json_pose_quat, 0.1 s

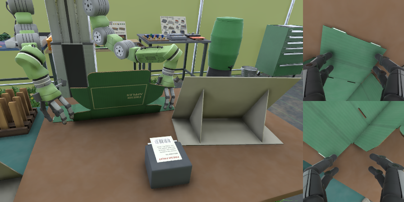R 611 64 46, 4 24 -97, 61 77 22, 80, tips 19 -48 147, 18 48 146, -18 47 147, -18 -48 146. L 455 522 21, 9 -19 -98, 90 44 -1, 104, tips 18 60 146, 18 -60 146, -18 -61 147, -18 60 147. Base. Camera 1344 322 486, -88 15 -45, 15 99 3
{"right": {"position": [0.611, 0.064, 0.046], "rotation": [0.020, -0.319, -0.939, -0.122], "gripper": 0.080, "thumb": [0.019, -0.048, 0.147], "index": [0.018, 0.048, 0.146], "middle": [-0.018, 0.047, 0.147], "ring": [-0.018, -0.048, 0.146]}, "left": {"position": [0.455, 0.522, 0.021], "rotation": [0.089, 0.528, 0.842, -0.059], "gripper": 0.104, "thumb": [0.018, 0.060, 0.146], "index": [0.018, -0.060, 0.146], "middle": [-0.018, -0.061, 0.147], "ring": [-0.018, 0.060, 0.147]}, "base": [0.000, 0.000, 0.000]}

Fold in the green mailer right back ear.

{"right": {"position": [0.597, 0.088, 0.034], "rotation": [0.014, -0.335, -0.934, -0.123], "middle": [-0.018, 0.047, 0.146]}, "left": {"position": [0.455, 0.518, 0.002], "rotation": [0.103, 0.527, 0.841, -0.065], "gripper": 0.089, "thumb": [0.019, 0.057, 0.147], "index": [0.018, -0.037, 0.149], "middle": [-0.018, -0.061, 0.146], "ring": [-0.018, 0.061, 0.146]}}
